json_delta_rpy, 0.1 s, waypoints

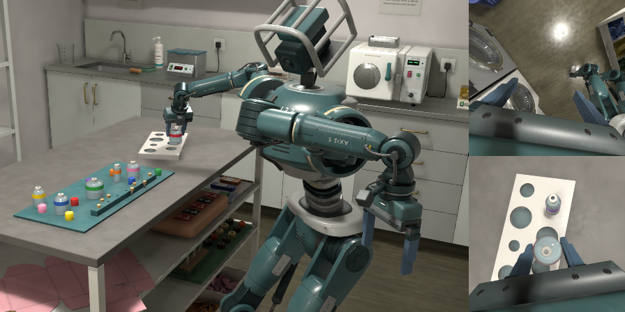R 181 -754 73, -1 -44 -90, -100 2 1, 52. L 164 571 203, 0 0 -100, 0 -100 0, 110. Base. Camera 817 1320 706, -38 -87 -32, -92 39 4

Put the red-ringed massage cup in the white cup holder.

{"right": {"position": {"x": -0.5, "y": -22.8, "z": -5.6}, "grip": 0.36}, "left": {"position": {"x": 0.0, "y": 0.1, "z": 0.0}}, "base": {"forward": 0.3, "left": 0.6, "turn_left": 0.0}}
